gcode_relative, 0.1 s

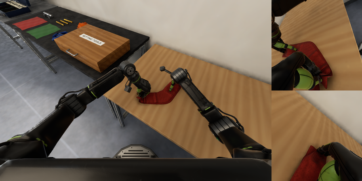R 553 -277 817, 2 -2 -100, 77 -64 3, 96, tips 16 -9 123, 21 105 124, 4 106 125, -12 107 122, -28 105 102. L 447 -39 839, 1 12 -99, 10 99 12, 0, tips 15 -40 125, 21 -53 126, 4 -52 125, -13 -47 122, -28 -49 109. Base. Head 0 54. Camera 96 -1 1388, 58 0 -81, 0 -100 0

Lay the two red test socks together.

T1 G91 G1 X0.0 Y0.0 Z0.0 A0.0 B0.0 C0.0 S95.7
T2 G91 G1 X-0.4 Y-0.6 Z1.0 A0.6 B0.3 C0.1 S0.0
